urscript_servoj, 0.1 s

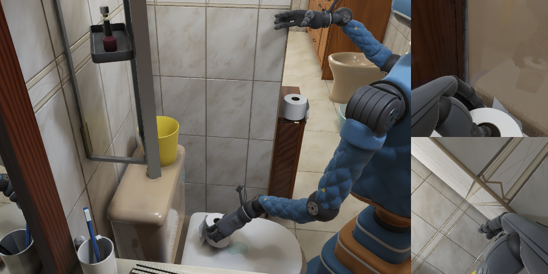R joints 65 28 -34 104 -105 46 -98, 577 -23 1230, -9 99 -6, 99 9 -4, 96, tips 17 -13 122, 29 106 124, 6 107 125, -18 107 121. L joints 7 12 -10 59 -50 -52 157, 451 441 544, 63 13 -77, 21 -98 0, 21, tips 17 -27 123, 25 -64 124, 6 -66 124, -14 -62 120. Torso joints 332. Camera -306 1072 1629, 65 -51 -56, -62 -79 0
servoj([1.1270, 0.4972, -0.5872, 1.8069, -1.8350, 0.8054, -1.7030]) # right
rq_move(0) # right
set_thumb([0.017, -0.013, 0.122]) # right
set_index([0.029, 0.106, 0.124]) # right
set_middle([0.006, 0.107, 0.125]) # right
set_ring([-0.018, 0.107, 0.121]) # right
servoj([0.1262, 0.2123, -0.1719, 1.0374, -0.8732, -0.9113, 2.7471]) # left
rq_move(200) # left
set_thumb([0.017, -0.027, 0.123]) # left
set_index([0.025, -0.064, 0.124]) # left
set_middle([0.006, -0.066, 0.124]) # left
set_ring([-0.014, -0.062, 0.120]) # left
set_torso([0.332])

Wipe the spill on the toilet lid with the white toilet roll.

servoj([0.1351, 0.1961, -0.1857, 0.9625, -0.9262, -0.8839, 2.8245]) # left
rq_move(239) # left
set_thumb([0.021, -0.059, 0.111]) # left
set_index([0.024, -0.047, 0.118]) # left
set_middle([0.006, -0.056, 0.120]) # left
set_ring([-0.014, -0.059, 0.119]) # left
